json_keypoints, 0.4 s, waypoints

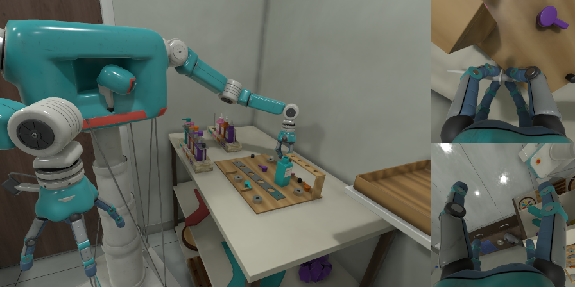R 485 -202 214, 0 0 -100, 0 100 0, 126, tips 0 -73 123, 72 0 123, 0 72 123, -72 0 123. L 343 678 62, 6 -9 -99, -34 -94 7, 16, tips 0 15 122, 17 0 122, 0 -14 123, -13 0 122. Base. Camera 867 -232 542, -68 62 -40, 66 75 4
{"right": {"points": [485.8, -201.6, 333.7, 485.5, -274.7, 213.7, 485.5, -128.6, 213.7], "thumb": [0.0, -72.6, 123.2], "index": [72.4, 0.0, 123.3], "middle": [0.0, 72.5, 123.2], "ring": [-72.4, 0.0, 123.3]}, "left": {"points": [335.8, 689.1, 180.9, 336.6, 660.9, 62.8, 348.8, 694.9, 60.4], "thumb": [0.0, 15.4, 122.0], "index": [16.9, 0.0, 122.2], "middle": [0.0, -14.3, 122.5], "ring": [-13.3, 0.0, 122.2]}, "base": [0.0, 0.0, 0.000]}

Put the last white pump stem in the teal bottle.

{"right": {"points": [485.4, -201.7, 333.8, 485.2, -274.8, 213.8, 485.3, -128.7, 213.8], "thumb": [0.0, -72.5, 123.2], "index": [72.3, 0.0, 123.3], "middle": [0.0, 72.3, 123.3], "ring": [-72.3, 0.0, 123.3]}, "left": {"points": [289.2, 702.4, 240.2, 314.5, 694.4, 122.7, 328.9, 710.2, 126.7], "thumb": [0.0, 7.5, 118.5], "index": [4.4, 0.0, 115.9], "middle": [0.0, -1.6, 115.8], "ring": [-0.3, 0.0, 115.2]}, "base": [0.1, 0.0, 0.001]}
